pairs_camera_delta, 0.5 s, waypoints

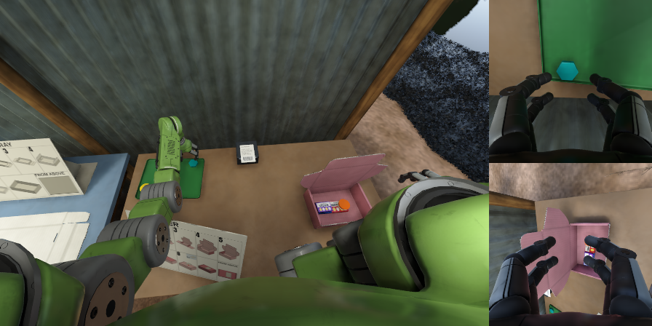R 541 86 566, 11 4 99, 12 99 -5, 43, tips 18 -30 146, 18 30 147, -18 30 147, -18 -29 147. L -297 -36 915, -1 42 91, -99 9 -6, 57, tips 18 37 146, 18 -37 147, -18 -37 147, -18 37 146. Base. Camera 853, 0 -52 -85

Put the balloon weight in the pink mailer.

R: position x=+0 y=+0 z=+0 rotation rx=+0.0 ry=+0.0 rz=+0.0 grip=+1 thumb thumb_x=+0 thumb_y=+0 thumb_z=+0 index index_x=+0 index_y=+1 index_z=+0 middle middle_x=+0 middle_y=+0 middle_z=+0 ring ring_x=+0 ring_y=-1 ring_z=-1 | L: position x=+0 y=+8 z=+17 rotation rx=+0.6 ry=-0.1 rz=+0.1 grip=-1 thumb thumb_x=+0 thumb_y=+0 thumb_z=+0 index index_x=+0 index_y=+0 index_z=+0 middle middle_x=+0 middle_y=+0 middle_z=+0 ring ring_x=+0 ring_y=+0 ring_z=+0 | base forward=+0 left=+0 turn_left=+0.0
